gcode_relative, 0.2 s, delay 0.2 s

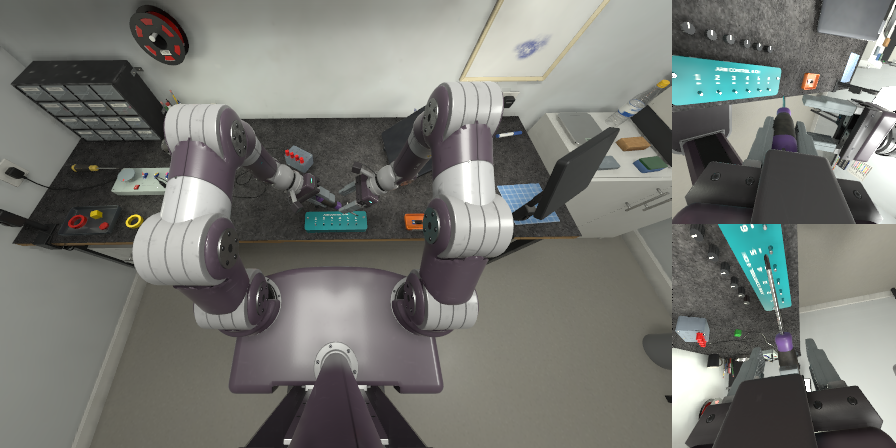R 402 -27 210, 1 70 -71, -100 0 -1, 60. L 401 29 216, 1 -70 -71, 0 -71 70, 30. Base. Head 0 64. Camera 5 0 856, 44 0 -90, 0 -100 0

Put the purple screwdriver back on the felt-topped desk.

T1 G91 G1 X0.4 Y10.9 Z-10.9 A0.0 B0.0 C0.0 S47.8
T2 G91 G1 X0.0 Y0.0 Z0.0 A0.0 B0.0 C0.0 S0.5
